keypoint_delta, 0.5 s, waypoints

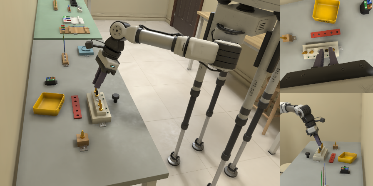R -113 489 797, -35 92 -16, -40 0 92, 17. Camera 590, 6 54 84, 99 -11 0

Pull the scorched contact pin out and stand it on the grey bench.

R504537498500500499500500499
